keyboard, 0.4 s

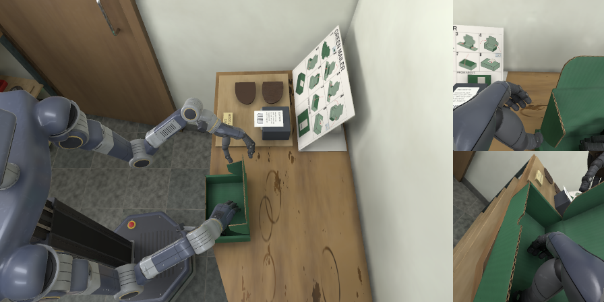R -90 1145 300, 23 97 -4, 24 -2 97, 74, tips 13 1 124, 19 89 125, 4 90 125, -13 91 121, -28 92 108. L -29 1002 490, 21 75 -63, -97 10 -21, 56, tips 15 -11 125, 21 -82 125, 4 -82 126, -12 -83 122, -27 -85 109. Base. Camera 2022, -7 89 46, 100 8 0

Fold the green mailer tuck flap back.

R> x3 L> a4 r21 w17 i10 q3 l12 z3 thumb 0 1 0 index 0 -2 1 middle 0 -2 0 ring 0 -2 0 little 1 -2 0
